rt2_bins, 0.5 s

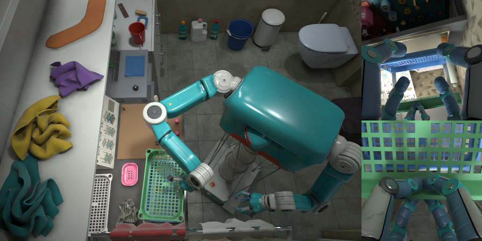R 446 -177 263, 17 -24 -96, -96 18 -21, 3, tips 0 -8 122, 8 0 123, 0 9 122, -8 0 122. L 354 79 196, 37 -53 -76, 46 82 -34, 50, tips 0 32 123, 32 0 123, 0 -32 123, -32 0 123. Base. Camera 601 -95 1316, -35 -24 -91, -59 81 1

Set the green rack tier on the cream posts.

0 130 129 108 127 125 130 255 128 128 128 128 127 128 128 128 128 128 128 128 128 128 128 128 128 128 153 128 128 128 128 128 128 128 128 128 128 128 128 128 128 128
